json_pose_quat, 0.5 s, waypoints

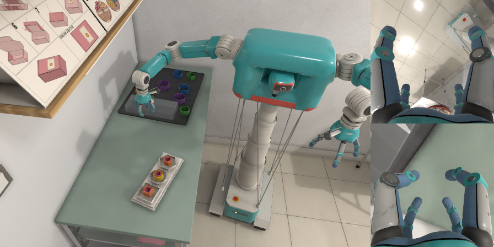R 239 -654 966, 1 1 -100, 100 1 1, 56, tips 0 -35 123, 35 0 123, 0 35 123, -35 0 123. L 474 213 1223, 0 0 -100, 0 -100 0, 126, tips 0 73 123, 73 0 123, 0 -73 123, -73 0 123. Base. Camera 1215 -106 1929, -69 -22 -69, -31 95 1
{"right": {"position": [0.239, -0.654, 0.966], "rotation": [0.001, 0.704, 0.710, 0.005], "gripper": 0.056, "thumb": [0.000, -0.035, 0.123], "index": [0.035, 0.000, 0.123], "middle": [0.000, 0.035, 0.123], "ring": [-0.035, 0.000, 0.123]}, "left": {"position": [0.474, 0.213, 1.223], "rotation": [0.000, -1.000, -0.001, 0.001], "gripper": 0.126, "thumb": [0.000, 0.073, 0.123], "index": [0.073, 0.000, 0.123], "middle": [0.000, -0.073, 0.123], "ring": [-0.073, 0.000, 0.123]}, "base": [0.000, 0.000, 0.000]}

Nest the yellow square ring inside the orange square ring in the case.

{"right": {"position": [0.074, -0.760, 0.966], "rotation": [0.001, 0.636, 0.772, 0.003], "gripper": 0.057, "middle": [0.000, 0.034, 0.123]}, "left": {"position": [0.473, 0.213, 1.223]}}
